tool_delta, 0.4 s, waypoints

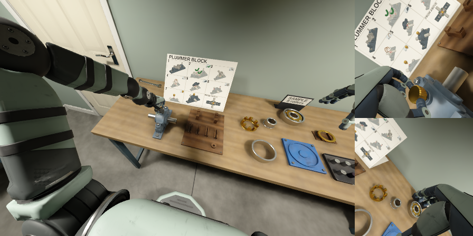R 442 253 219, 0 100 0, 25 0 97, 81, tips 13 -10 103, 18 89 104, 3 90 105, -11 90 102. L -89 476 425, 0 100 -1, -38 -1 -92, 13, tips 17 -22 91, 14 -57 92, 5 -38 53, -8 -36 48. Base. Head 14 52. Camera 597, 0 79 62, 100 0 0

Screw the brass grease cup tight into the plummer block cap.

R501500500 L500500500499500513487t500482491i504520489m500500500r500500500 B500500500
